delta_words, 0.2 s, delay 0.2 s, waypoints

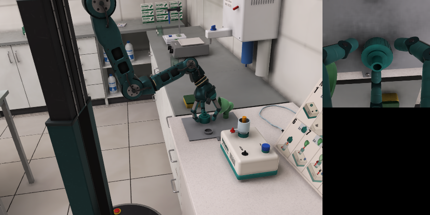R 150 650 1142, 0 100 0, -88 0 47, 63, tips 0 -40 152, 35 20 152, -34 20 152. Base. Camera 682, -3 46 89, 100 7 0

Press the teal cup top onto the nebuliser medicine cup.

R down 5 cw 1 close 2t500502500i498499500m502499500 B500500500
